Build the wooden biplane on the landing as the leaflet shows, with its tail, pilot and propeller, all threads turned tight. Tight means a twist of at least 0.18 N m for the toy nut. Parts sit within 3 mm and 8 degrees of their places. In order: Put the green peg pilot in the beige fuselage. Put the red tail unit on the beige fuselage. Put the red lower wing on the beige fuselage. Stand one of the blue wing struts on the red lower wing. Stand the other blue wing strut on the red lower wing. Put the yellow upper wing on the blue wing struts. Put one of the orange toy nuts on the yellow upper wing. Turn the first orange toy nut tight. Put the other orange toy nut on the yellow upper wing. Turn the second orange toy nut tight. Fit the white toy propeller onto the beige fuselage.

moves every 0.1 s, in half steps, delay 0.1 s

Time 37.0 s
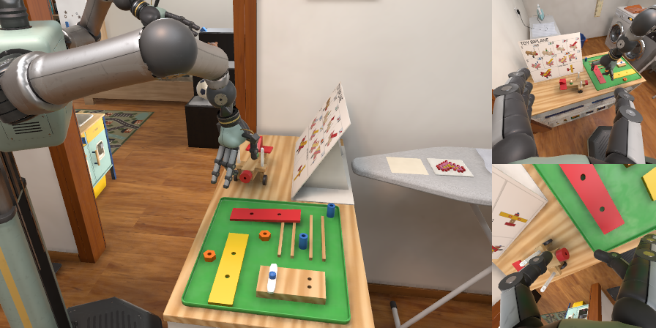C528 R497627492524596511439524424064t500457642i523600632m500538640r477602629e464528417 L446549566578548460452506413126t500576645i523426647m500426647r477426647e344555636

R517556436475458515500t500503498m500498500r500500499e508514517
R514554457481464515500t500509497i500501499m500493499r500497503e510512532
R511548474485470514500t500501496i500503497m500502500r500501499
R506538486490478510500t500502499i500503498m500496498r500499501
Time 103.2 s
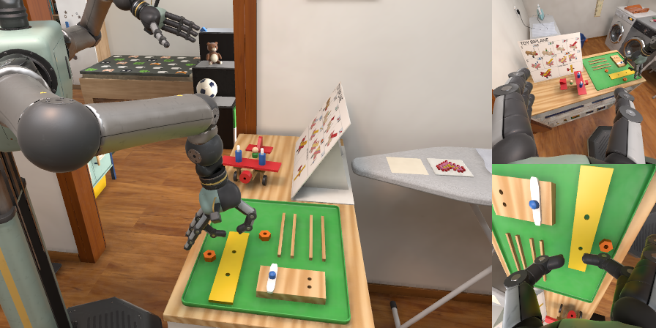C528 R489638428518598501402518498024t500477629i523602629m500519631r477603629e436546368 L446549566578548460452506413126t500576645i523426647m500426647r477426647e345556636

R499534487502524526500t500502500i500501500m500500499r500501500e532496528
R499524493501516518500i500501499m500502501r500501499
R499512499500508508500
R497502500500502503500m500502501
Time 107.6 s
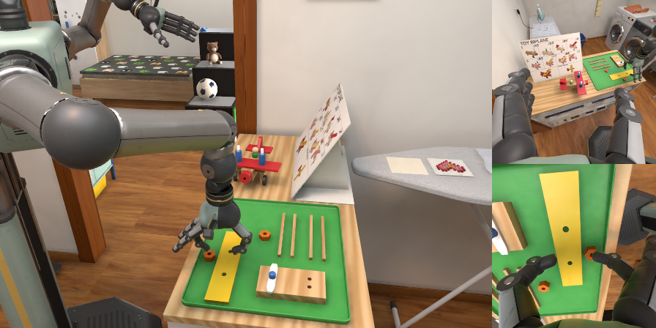C528 R483646426497600501401497516055t500464633i523602629m500536636r477603629e442547373 L445549566578548460452506413126t500576645i523426647m500426647r477426647e345556636

hold
R497498500
R499500499
R501514501499500501500
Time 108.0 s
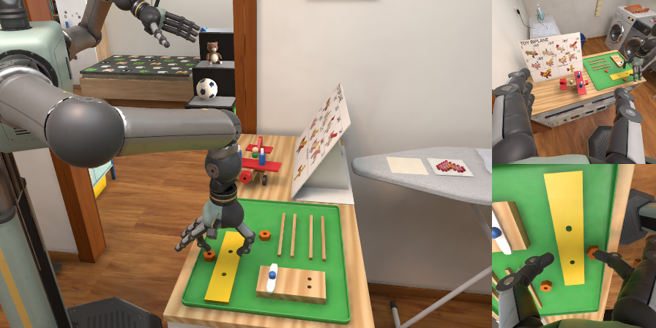C528 R484646426496600501401496516061t500460637i523602629m500538639r477603629e442547373 L446549566578548460452506413126t500576645i523426647m500426647r477426647e345556636

R504528504497500506500
R504534504497500506500
R503534503e519502521
R500528500e511506512
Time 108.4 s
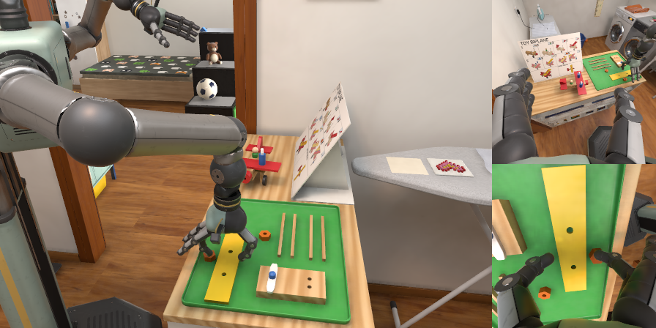C528 R485651426493600499401493516060t500460637i523602629m500538639r477603629e446548377 L446550566578548460452506413126t500576645i523426647m500426647r477426647e345556636

R497522500t500502498m500499498e507506507
R496516498500500500500e507504507
R500508500t500503496m500499498e505506506
R500506500t500504494m500496494e504504504
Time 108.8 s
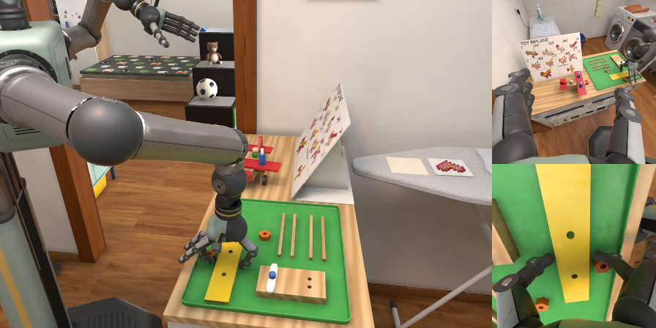C528 R485657426493600499401493516058t500462636i523602629m500537637r477603629e447549379 L445549566578548460452506413126t500576645i523426647m500426647r477426647e345556636

R497508500t500503500i500499501m500496500r500499501
Rt500505501i500496503m500490499r500496503
R496502498t500508500i500494505m500485497r500494505
Rt500505500i500494505m500491497r500494505
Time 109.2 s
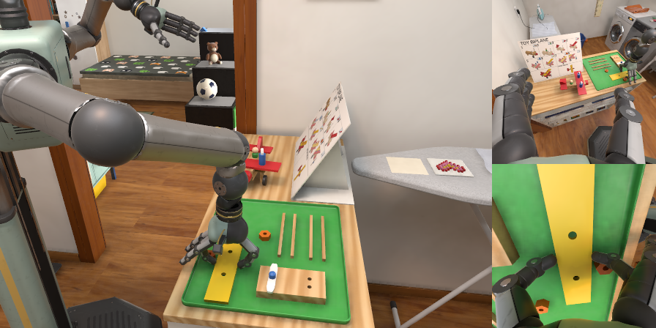C528 R485658426493600499401494516050t500465632i523601630m500533635r477601630e447550379 L446549566578548460452506413126t500576645i523426647m500426647r477426647e345556636

Rt500501500i500495504m500498498r500495504
Rt500502500i500495504m500499500r500495504
hold
Rm500499501
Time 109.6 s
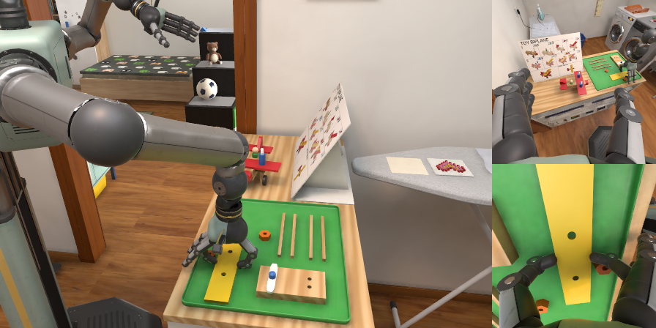C528 R485658426493600499401493516048t500466632i523595635m500531633r477595635e447550379 L446549566578548460452506413126t500576645i523426647m500426647r477426647e345556636

R496500498
R496498498
Rt500504498i500501499m500497498r500501500
R499496499
hold
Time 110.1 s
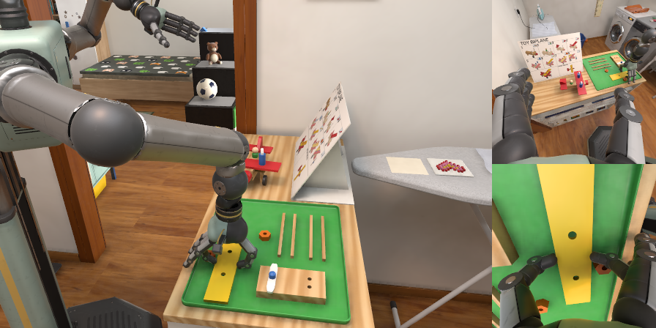C528 R485658426493600499401493516047t500466633i523593637m500531634r477593637e447550379 L446549566578548460452506413126t500576645i523426647m500426647r477426647e345556636

R497494500m500495497r500503498
R497494500i500499501m500493497r500502498
R500494500i500497502m500492497r500501499
R500494500t500504498i500496503m500491496
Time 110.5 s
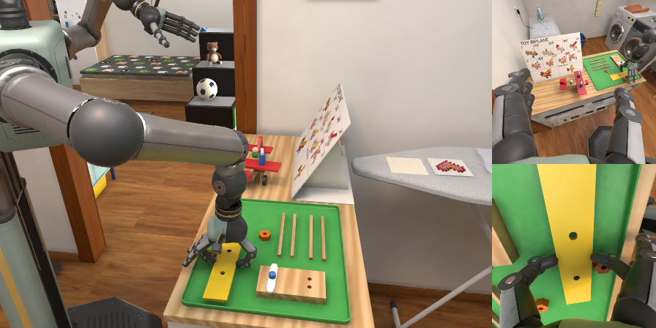C528 R485657426493600499401493516047t500467631i523593636m500531633r477595636e447550379 L446549566578548460452506413126t500576645i523426647m500426647r477426647e345556636

R497494500t500505498i500496503r500501499
R497492500i500496502m500490496r500501499
R497480500t500506498i500497502m500489496r500501499
R497466500t500507497i500497502m500488495r500501499
